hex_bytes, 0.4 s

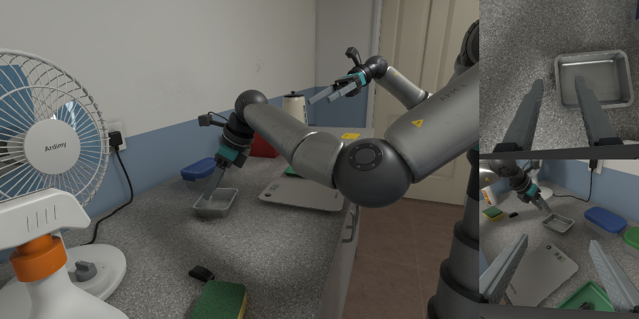R 238 82 792, -86 35 -37, -35 12 93, 80. L -89 255 580, -48 86 20, 24 -9 97, 40. Camera 341, -2 30 95, 100 7 0

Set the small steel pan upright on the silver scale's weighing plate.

8008008008008008000007B57F88FE800800800800
